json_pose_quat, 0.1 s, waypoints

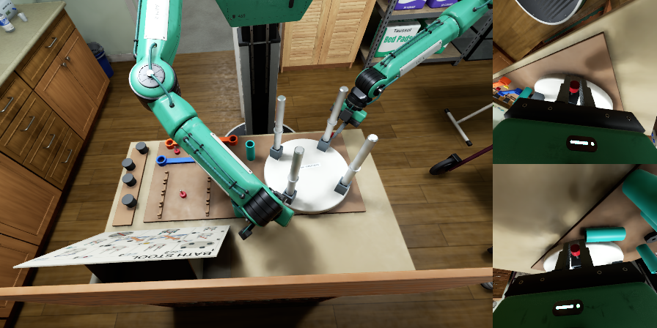R 640 -21 69, -31 28 -91, -67 -74 0, 18. L 359 222 65, 17 -43 -89, 66 72 -22, 19. Base. Camera 916 -107 766, -54 0 -84, 8 100 -5
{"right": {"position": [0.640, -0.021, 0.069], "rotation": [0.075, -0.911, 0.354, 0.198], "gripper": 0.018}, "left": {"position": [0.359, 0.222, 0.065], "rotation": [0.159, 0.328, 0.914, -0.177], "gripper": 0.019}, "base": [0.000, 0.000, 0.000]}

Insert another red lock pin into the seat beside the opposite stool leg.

{"right": {"position": [0.644, -0.027, 0.069], "rotation": [0.074, -0.914, 0.345, 0.201], "gripper": 0.000}, "left": {"position": [0.361, 0.222, 0.065], "rotation": [0.165, 0.323, 0.915, -0.176], "gripper": 0.000}, "base": [0.000, 0.001, 0.000]}
